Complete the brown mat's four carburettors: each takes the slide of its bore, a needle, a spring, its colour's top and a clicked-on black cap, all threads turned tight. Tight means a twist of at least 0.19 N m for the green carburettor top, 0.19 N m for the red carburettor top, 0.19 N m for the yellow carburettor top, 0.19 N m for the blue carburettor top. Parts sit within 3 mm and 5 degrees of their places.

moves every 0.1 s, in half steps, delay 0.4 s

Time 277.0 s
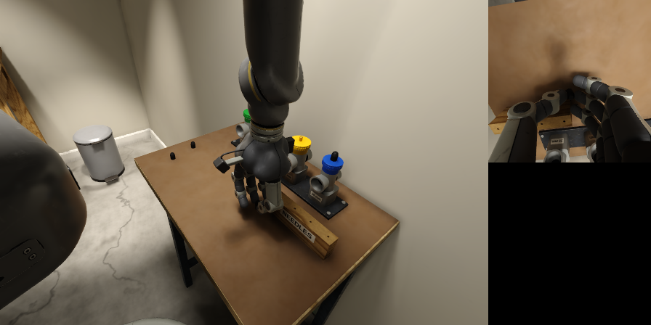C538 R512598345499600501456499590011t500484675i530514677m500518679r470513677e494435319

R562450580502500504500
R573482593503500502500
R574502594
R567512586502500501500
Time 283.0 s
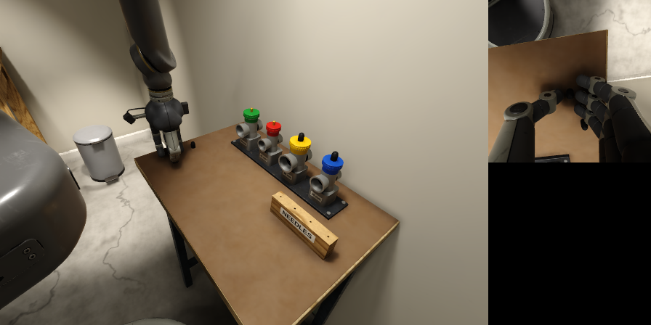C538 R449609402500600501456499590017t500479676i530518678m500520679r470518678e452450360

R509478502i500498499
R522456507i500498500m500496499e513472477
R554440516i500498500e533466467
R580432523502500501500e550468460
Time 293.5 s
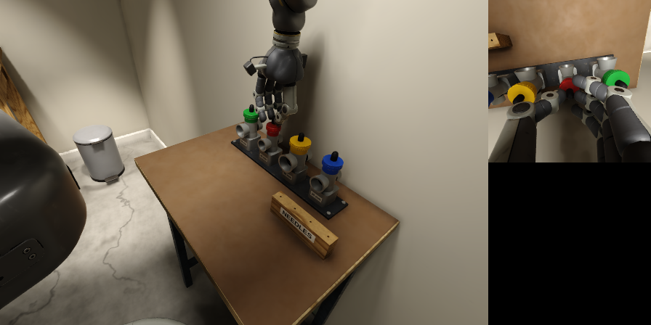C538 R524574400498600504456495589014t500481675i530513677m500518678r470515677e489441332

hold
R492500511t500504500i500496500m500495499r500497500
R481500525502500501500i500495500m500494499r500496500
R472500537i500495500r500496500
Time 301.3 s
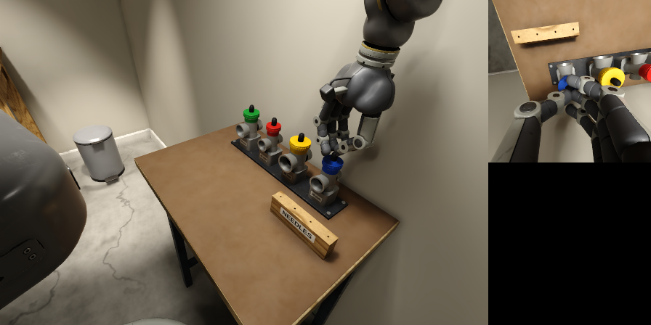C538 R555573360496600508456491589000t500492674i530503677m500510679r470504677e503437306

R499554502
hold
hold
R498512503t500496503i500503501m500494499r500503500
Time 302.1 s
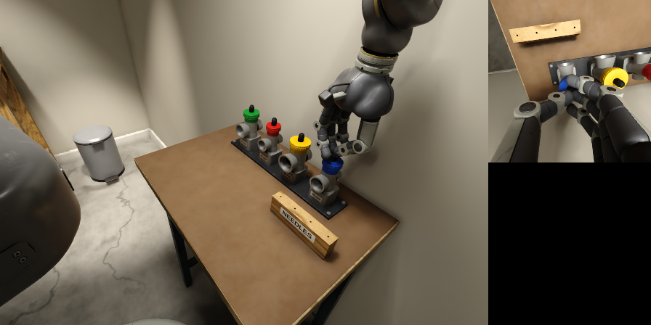C538 R555574360497600509456491589000t500494672i530502677m500512679r470505678e504438306

R446478492495436496500t500485500i500514500m500516500
R446486492495436496500i500509500m500509500
R446484489495436496500
R446484489496438495500
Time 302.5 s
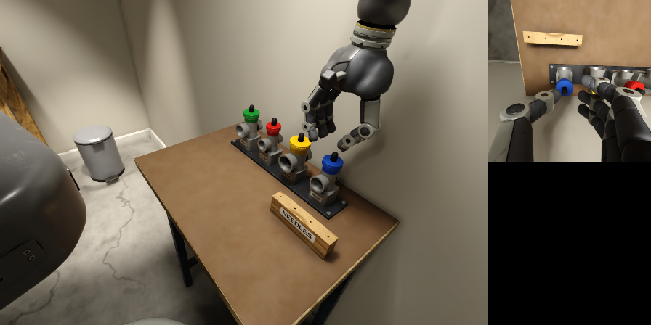C538 R548564359496600506435493576038t500468676i530529678m500529678r470532678e498432303

R449486491498444496500
R462490494498456499500
R474494495498470499500
R487498498500484500500
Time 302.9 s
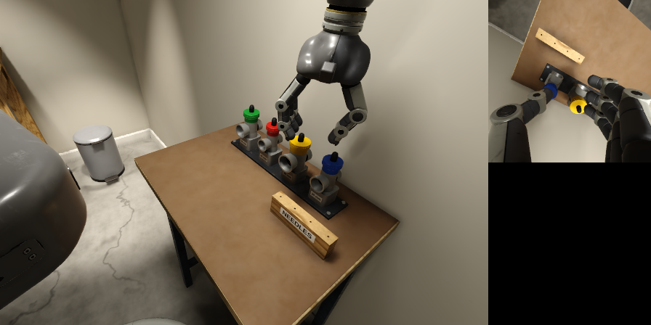C538 R536560357498600501407498536059t500457676i530540678m500540678r470540678e492426300

hold
hold
hold
hold
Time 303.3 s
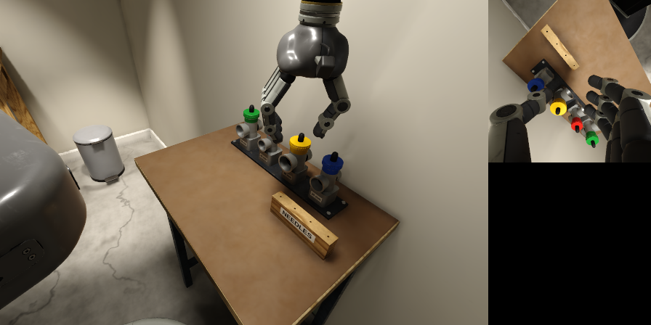C538 R529558355500600500400500507060t500457676i530540678m500541678r470540678e486421297

hold
hold
hold
hold
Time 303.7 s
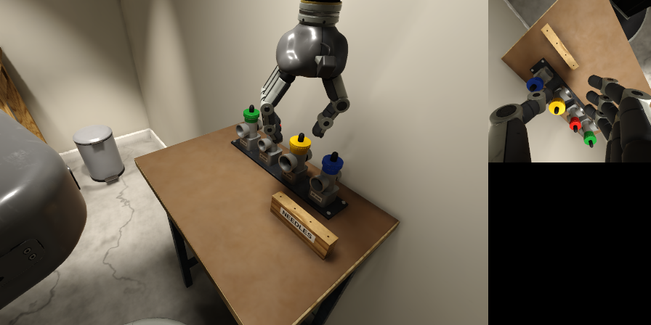C538 R529558355500600500400500506060t500457676i530540678m500541678r470540678e486421297

hold
hold
hold
hold
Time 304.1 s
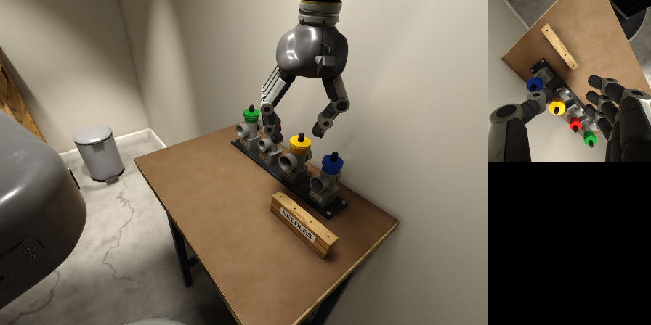C538 R529558355500600500400500506060t500457676i530540678m500541678r470540678e486421297

hold
hold
hold
hold
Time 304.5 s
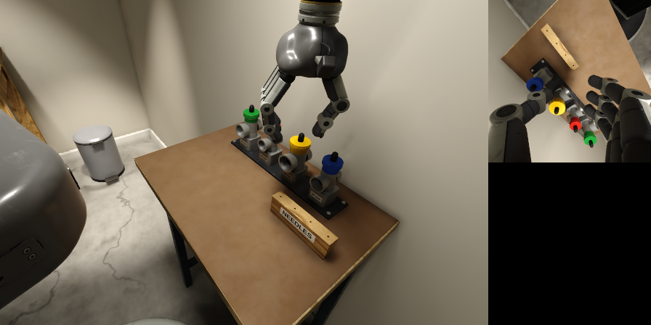C538 R529558355500600500400500506060t500457676i530540678m500541678r470540678e486421297

done
